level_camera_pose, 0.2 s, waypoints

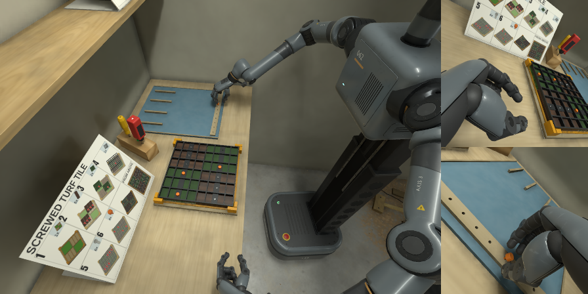R -1 812 1012, -7 100 -1, -99 -7 -14, 24, tips 17 27 124, 25 67 125, 6 67 125, -13 40 67. L 37 718 161, 12 41 91, 98 -18 -5, 11, tips 17 -27 123, 25 -65 125, 6 -44 75, -13 -40 67. Base. Camera 1726, 0 77 63, 100 0 0
R500703503493600499401493486024t500500500i500500500m500500500r500500500 L509679290512541591598482495011t500500500i500500500m500500500r500500500 B500500500

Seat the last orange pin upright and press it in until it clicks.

R498705503493600499401493486024 Lt499501500m500500499
